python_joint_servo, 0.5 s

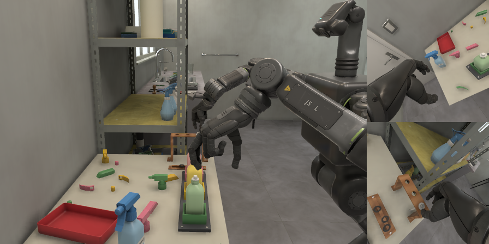R joints 116 64 -122 113 61 -88 110, 455 -396 166, 0 1 -100, 50 -87 -1, 16, tips 15 25 125, 16 70 126, 6 43 74, -10 40 66, -21 40 59. L joints 75 73 -47 121 73 -88 43, 429 327 293, 0 0 -100, -100 0 0, 68, tips 15 -5 124, 24 -88 125, 6 -89 125, -10 -40 66, -22 -39 59. Torso joints 296. Base. Camera 488 976 564, 3 -96 -26, -100 -3 0
right.servo_j([2.027, 1.124, -2.127, 1.978, 1.056, -1.540, 1.922])
right.gripper.move(0.016)
right.move_thumb(0.015, 0.025, 0.125)
right.move_index(0.016, 0.070, 0.126)
right.move_middle(0.006, 0.043, 0.074)
right.move_ring(-0.010, 0.040, 0.066)
right.move_little(-0.021, 0.040, 0.059)
left.servo_j([1.309, 1.282, -0.821, 2.117, 1.280, -1.544, 0.748])
left.gripper.move(0.068)
left.move_thumb(0.015, -0.005, 0.124)
left.move_index(0.024, -0.088, 0.125)
left.move_middle(0.006, -0.089, 0.125)
left.move_ring(-0.010, -0.040, 0.066)
left.move_little(-0.022, -0.039, 0.059)
torso.move(0.296)
base.move(0.000, 0.000, 0.000)

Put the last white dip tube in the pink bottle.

right.servo_j([2.007, 1.110, -2.172, 1.973, 1.028, -1.495, 1.961])
right.gripper.move(0.001)
right.move_thumb(0.015, 0.035, 0.125)
right.move_index(0.016, 0.057, 0.126)
right.move_ring(-0.010, 0.041, 0.065)
left.servo_j([1.310, 1.282, -0.821, 2.117, 1.281, -1.545, 0.748])
left.move_thumb(0.015, -0.006, 0.124)
left.move_little(-0.021, -0.039, 0.059)
